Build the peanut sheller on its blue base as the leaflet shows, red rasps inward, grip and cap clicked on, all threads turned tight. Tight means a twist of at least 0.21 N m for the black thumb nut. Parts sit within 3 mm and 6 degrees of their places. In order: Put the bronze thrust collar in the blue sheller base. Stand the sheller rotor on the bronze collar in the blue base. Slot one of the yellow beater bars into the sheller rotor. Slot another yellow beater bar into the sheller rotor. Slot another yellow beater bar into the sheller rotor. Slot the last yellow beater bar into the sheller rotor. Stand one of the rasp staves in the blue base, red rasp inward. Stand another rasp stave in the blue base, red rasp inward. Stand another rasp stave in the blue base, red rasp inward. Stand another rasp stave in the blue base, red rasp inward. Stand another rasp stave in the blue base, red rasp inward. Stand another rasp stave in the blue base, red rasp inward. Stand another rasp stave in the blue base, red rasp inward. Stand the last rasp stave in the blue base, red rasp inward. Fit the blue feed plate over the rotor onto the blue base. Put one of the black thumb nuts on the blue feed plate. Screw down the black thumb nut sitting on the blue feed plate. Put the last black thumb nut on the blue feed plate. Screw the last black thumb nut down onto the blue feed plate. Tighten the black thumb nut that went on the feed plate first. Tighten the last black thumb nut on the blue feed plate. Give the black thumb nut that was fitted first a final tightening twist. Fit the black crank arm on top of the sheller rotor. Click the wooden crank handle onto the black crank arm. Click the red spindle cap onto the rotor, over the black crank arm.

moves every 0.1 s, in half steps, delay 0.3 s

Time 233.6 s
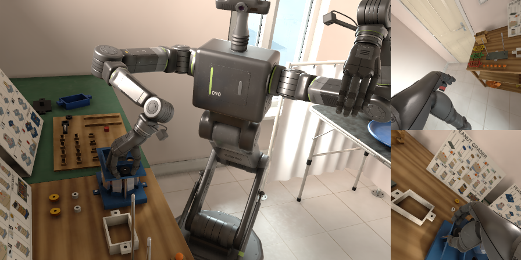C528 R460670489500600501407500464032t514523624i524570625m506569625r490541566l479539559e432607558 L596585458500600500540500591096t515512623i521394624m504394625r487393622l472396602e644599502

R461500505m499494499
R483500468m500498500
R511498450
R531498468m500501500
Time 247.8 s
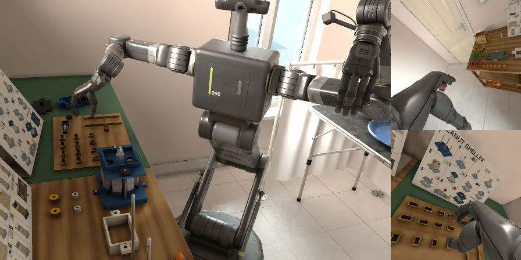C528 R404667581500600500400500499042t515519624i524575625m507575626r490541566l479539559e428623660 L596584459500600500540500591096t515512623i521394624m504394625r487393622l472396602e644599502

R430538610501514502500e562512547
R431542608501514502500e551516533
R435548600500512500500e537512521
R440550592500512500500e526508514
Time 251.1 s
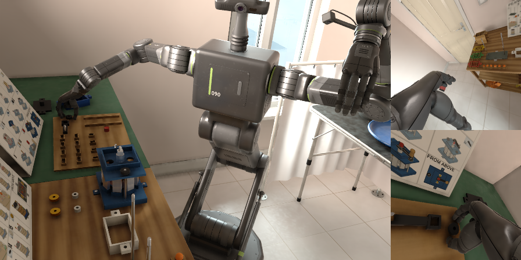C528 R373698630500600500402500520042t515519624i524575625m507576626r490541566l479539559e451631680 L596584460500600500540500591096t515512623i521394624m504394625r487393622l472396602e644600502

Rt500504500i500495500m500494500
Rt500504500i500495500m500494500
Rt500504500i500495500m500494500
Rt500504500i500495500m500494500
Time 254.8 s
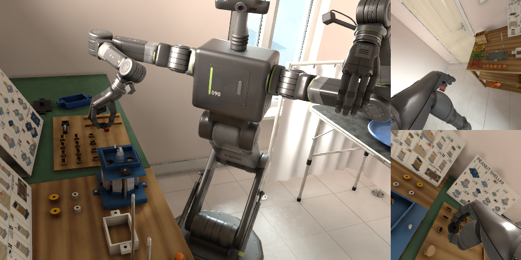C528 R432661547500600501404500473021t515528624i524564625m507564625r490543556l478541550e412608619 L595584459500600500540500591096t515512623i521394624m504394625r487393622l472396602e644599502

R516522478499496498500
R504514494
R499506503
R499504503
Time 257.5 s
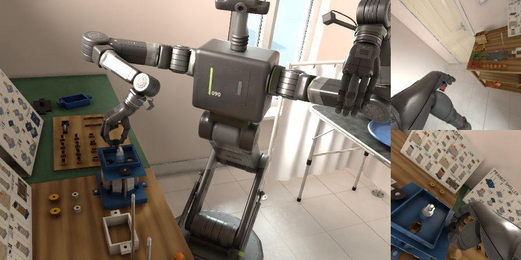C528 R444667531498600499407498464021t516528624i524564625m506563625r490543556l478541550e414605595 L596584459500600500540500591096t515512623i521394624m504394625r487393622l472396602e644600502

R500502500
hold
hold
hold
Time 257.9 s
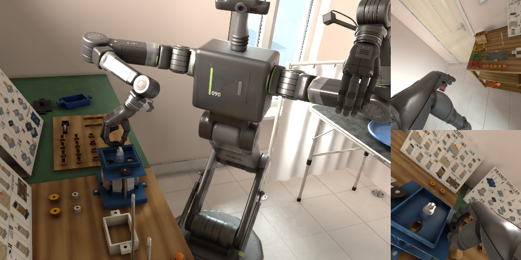C528 R444669531498600499407498464021t517528624i524564625m506563625r490543556l478541550e414606595 L596584459500600500540500591096t515512623i521394624m504394625r487393622l472396602e644600502

R501502502
R501504502t500520493m500492497
R501504502
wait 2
Rt500510498i499494499m500496499
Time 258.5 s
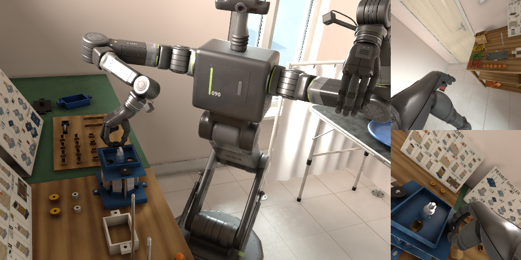C528 R444669531498600499407498464021t517528624i524565625m506563625r490543556l478541550e414607595 L596584459500600500540500591096t515512623i521394624m504394625r487393622l472396602e644600502

Rt500500501i500499500m500499500
Rt500499500i500501500m500501500
Rt500499500i500501500m500501500
Rt500498499i500502499m500502499
Rt500498500i500503500m500503500
Rt500498500
Rt500499500m500502500
Rt499500500m500502500r500498504l501498502
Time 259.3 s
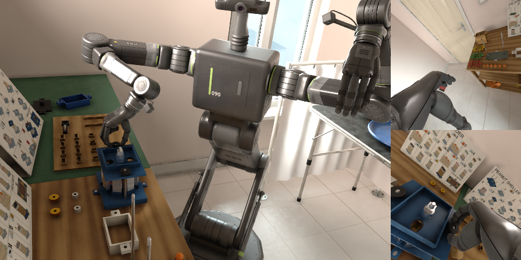C528 R444670531498600499407498464026t516525624i524567625m507566625r490543556l478541550e414607595 L596584459500600500540500591096t515512623i521394624m504394625r487393622l472396602e644600502

Rt499500500m500502500r500499504l500498505
R489498506r500498507l500499504
R472496516501500497500l500499506
R473496507503500497500r500500504
R495498479r500500502l501500504e504490482
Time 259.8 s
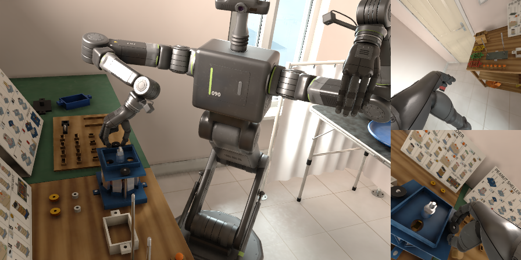C528 R444670531498600499407498464030t516524624i524569625m507569625r490541559l478539554e414607595 L596584459500600500540500591096t515512623i521394624m504394625r487393622l472396602e644600502

R521498468r500500502
R537498483t502506500
R529500516t503507500
R503500547t501503500
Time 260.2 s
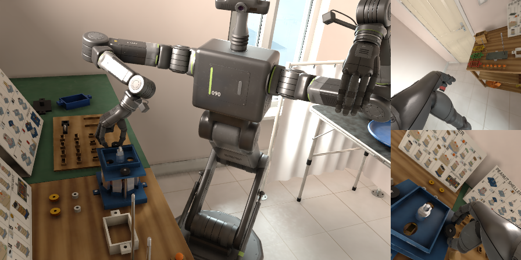C528 R442669530500600501407500464036t512519624i524569625m507570625r490541564l479539559e413607598 L596584460500600500540500591096t515512623i521394624m504394625r487393622l472396602e644600502

R478498548t501500500
R462500519t500499500i499497499
R472500480i498496499
R495500455t500499500i499499500r500500501
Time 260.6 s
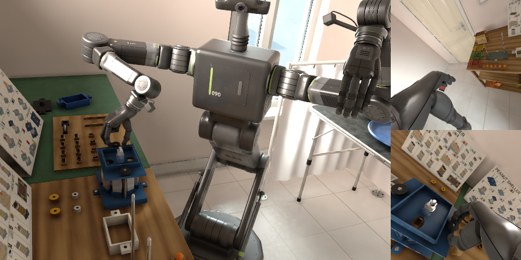C528 R445669533499600501407499464032t515525624i525573626m507571626r490541565l479539559e414606595 L596585458500600500540500591096t515512623i521394624m504394625r487393622l472396602e644600502

R524498458e510488448
R540498480i500501500e510488454
R530498515t507505500
R502500550t502503500
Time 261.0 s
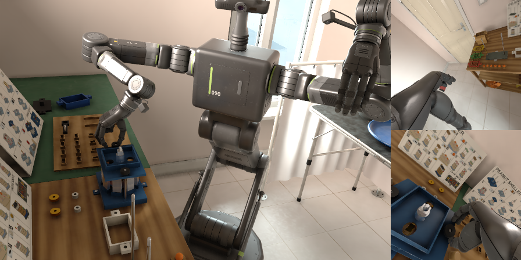C528 R442670530500600501407500464035t509520624i523569625m507570625r490541566l479539559e413607598 L595584459500600500540500591096t515512623i521394624m504394625r487393622l472396602e644600502

R477498550t500501500
R462498519i500497500m499497499
R472498480i500496500
R495500453i500499500
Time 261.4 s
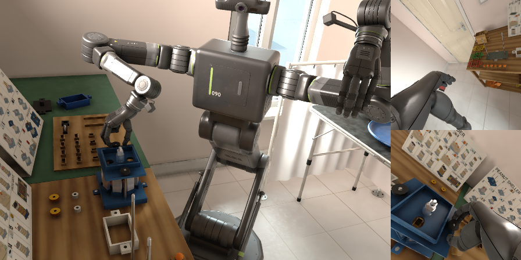C528 R445669533499600500407499464033t516524624i524574626m507571626r490541566l479539559e414606595 L596585458500600500540500591096t515512623i521394624m504394625r487393622l472396602e644600502

R522500459
R539498483e511492456
R529498518t507505500m500501500e501492491
R504498549t503503500
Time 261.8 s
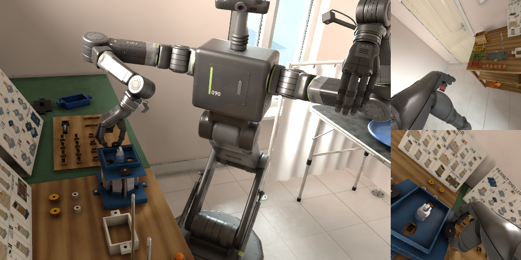C528 R442670530500600501407500463035t509520624i524569625m506569625r490541566l479539559e413607598 L595584459500600500540500591096t515512623i521394624m504394625r487393622l472396602e644600502

R477500550t500501500m500497500
R462498519t499500500
R470500481i499496500
R497500453i500499500
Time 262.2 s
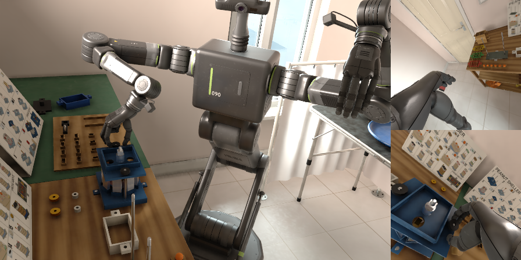C528 R445669533499600500407499464034t516524625i524574626m506571625r490541566l479539559e414606595 L596585458500600500540500592096t515512623i521394624m504394625r487393622l472396602e644600502

R524500458
R539498483t505502500
R529498518t507505500e501494491
R504498549t503503500e491498537
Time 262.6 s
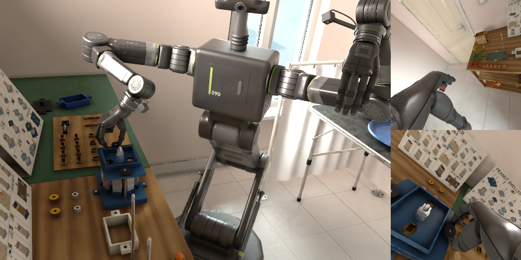C528 R442670530500600501407500464035t509520625i523569626m506570626r490541566l479539559e413607598 L595584459500600500540500591096t515512623i521394624m504394625r487393622l472396602e644600502

R476498548t500501500m500497499e486506560
R462500519e490506546
R471502482i499496499e499500504
R497498453i500499500
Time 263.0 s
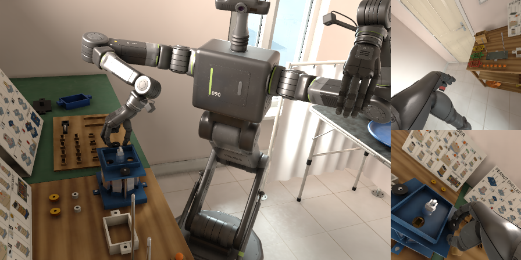C528 R445669533499600500407499464033t516524625i525574626m506570626r490541566l479539559e414606595 L596585458500600500540500591096t515512623i521394624m504394625r487393622l472396602e644600502

R524498458
R539498483i500501500
R529498518t506505499
R504498549
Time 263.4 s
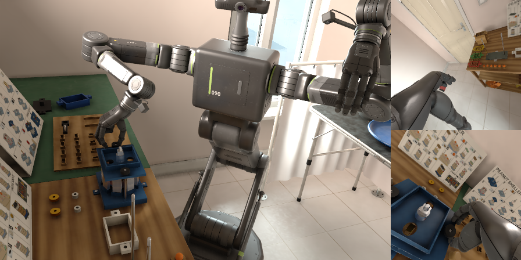C528 R442670530500600501407500464035t509520625i524569625m506570625r490541566l479539559e413606598 L595584459500600500540500591096t515512623i521394624m504394625r487393622l472396602e644600502

R477498550t501500500
R460500520
R470500481i499496500
R497500453t499500500e506490462
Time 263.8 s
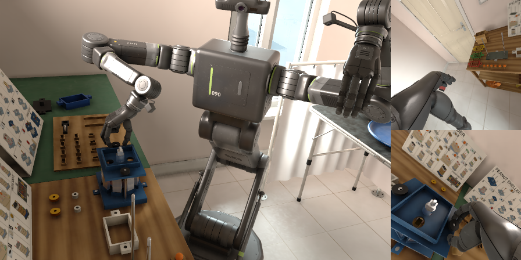C528 R445669533499600500407499464033t516524624i524574626m506571626r490541566l479539559e414606595 L596585458500600500540500591096t515512623i521394624m504394625r487393622l472396602e644600502

R524500458e511486446
R539498483t504503500
R529498518t506506500
R504496549
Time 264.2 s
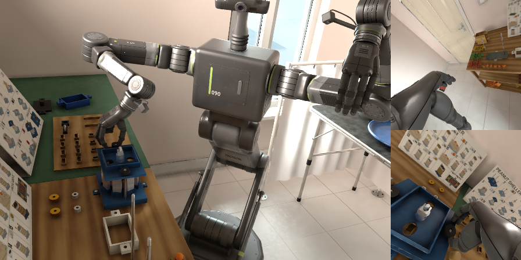C528 R442670530500600501407500463035t509519624i523570626m506570625r490541566l479539559e413607598 L595584459500600500540500591096t515512623i521394624m504394625r487393622l472396602e644600502

R485498543t501501500
R487500504
R495500474t499499500
Ri500497499
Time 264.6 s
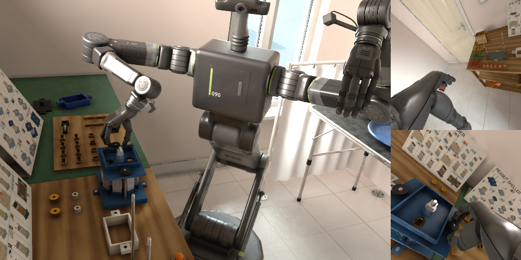C528 R445669533499600500407499464033t516525625i524574626m506571626r490541566l479539559e414606595 L596585458500600500540500591096t515512623i521394624m504394625r487393622l472396602e644600502

Ri500500499
hold
Ri500501500
R499498503
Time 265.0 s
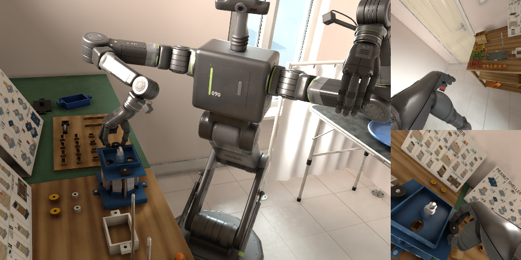C528 R444670530499600501407500464031t515524625i523569625m506570625r490541566l479539559e414606595 L596584459500600500540500592096t515512623i521394624m504394625r487393622l472396602e644600502

hold
R489498506
R474500517
R475500508
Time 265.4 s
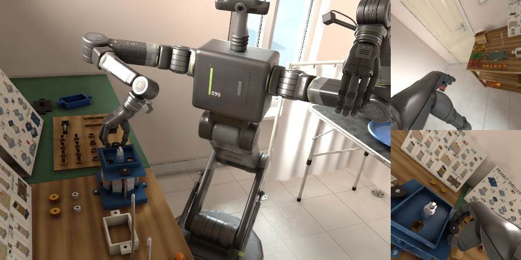C528 R444670530499600501407500464031t515524625i523570625m506570625r490541566l479539559e414606595 L596584459500600500540500591096t515512623i521394624m504394625r487393622l472396602e644600502

R495498480
R521498468t501504499e508488455
R537498483t504506499e511488456
R529498516t505507499e504494488
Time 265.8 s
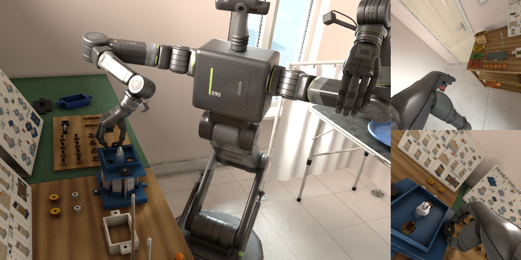C528 R441670532499600501407500464035t513520625i523570625m506570625r490541566l479539559e413607599 L596584459500600500540500591096t515512623i521394624m504394625r487393622l472396602e644600502

R504498549t502503500
R479500549t500500501
R462500519
R472500480i500496500
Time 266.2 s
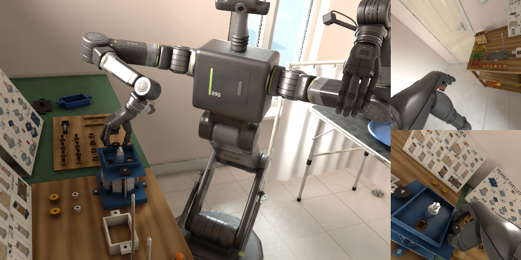C528 R446670530499600501407499464032t515525624i524571625m506572626r490541566l479539559e414606593 L596585458500600500540500591096t515512623i521394624m504394625r487393622l472396602e644600502

R497500453t500499500i500499500
R524500458
R539498483
R529498518t506505499e501494491
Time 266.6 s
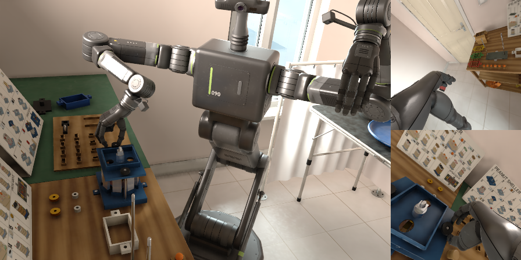C528 R441670532499600501407500464031t513524625i524570625m506570625r490541566l479539559e413607600 L595584460500600500540500591096t515512623i521394624m504394625r487393622l472396602e644600502

R502498550e490496539
R476498548t500501500
R462500519
R472500480
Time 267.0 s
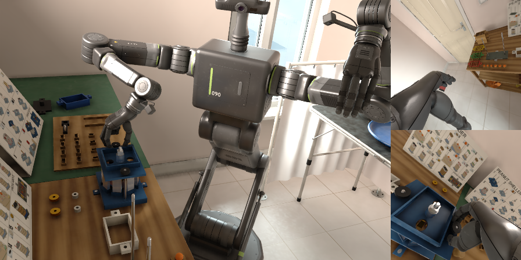C528 R446670530499600500407499464033t515524624i524571625m506573626r490541566l479539559e414606593 L596585458500600500540500591096t515512623i521394624m504394625r487393622l472396602e644600502

R497500453
R524498458
R539498483
R529500518t506506499
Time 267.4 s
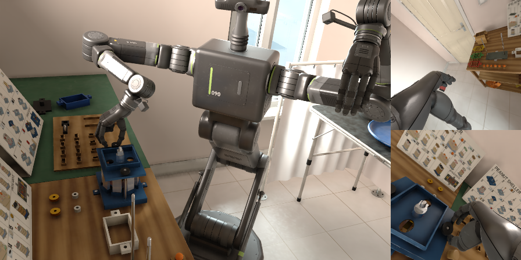C528 R441670532499600501407500464032t514523625i524570625m506570625r490541566l479539559e413607600 L596584460500600500540500591096t515512623i521394624m504394625r487393622l472396602e644600502

R504500549t502503499
R477498550t501501500
R461500522t500499500
R471500482e498496507
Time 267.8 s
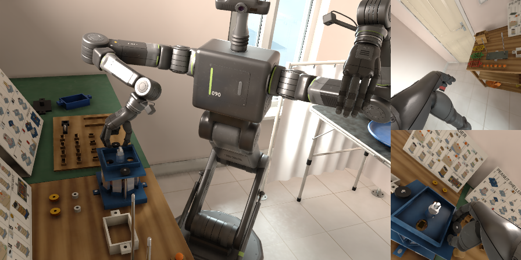C528 R446670530499600500407499464033t515524624i524570625m506573626r490541566l479539559e414606593 L596585458500600500540500592096t515512623i521394624m504394625r487393622l472396602e644600502

R497500454e506488462
R524498458e510490448
R538496481e512494454
R529496516t505505500e501496491
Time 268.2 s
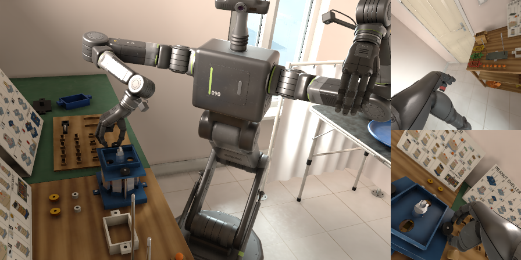C528 R441670532500600501407500464032t514523624i524570625m506570625r490541566l479539559e413607600 L595584460500600500540500591096t515512623i521394624m504394625r487393622l472396602e644600502

R505502551e489504537
R477500550t500501500
R462500519
R472498480i499496500
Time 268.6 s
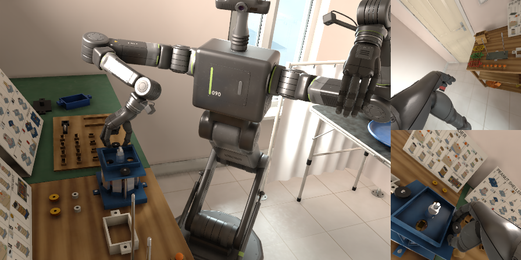C528 R446670530499600500407499464033t515524624i524571625m506573626r490541566l479539559e415606593 L596585458500600500540500591096t515512623i521394624m504394625r487393622l472396602e644599502

R497500453i500499500
R522498459
R539498483
R529498518t506505500
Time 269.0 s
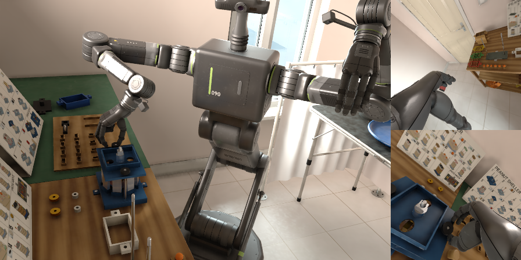C528 R441670532499600501407500464031t514523624i524570625m506570625r490541566l479539559e413607600 L595584459500600500540500591096t515512623i521394624m504394625r487393622l472396602e644600502

R504498549e489498537
R476498548t500501500e489500556
R462500519t499500500
R471498482
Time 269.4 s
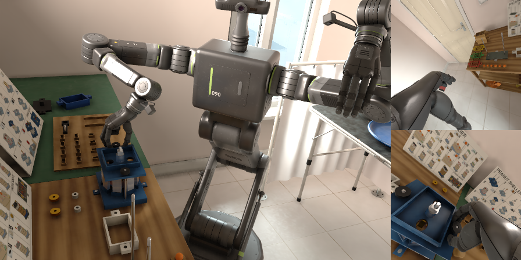C528 R446670530499600501407499464033t515524624i524571626m506573626r490541566l479539559e414606593 L596585458500600500540500591096t515512623i521394624m504394625r487393622l472396602e644600502

R495500455
R522500459
R539498483t505502500
R529498518t507505500
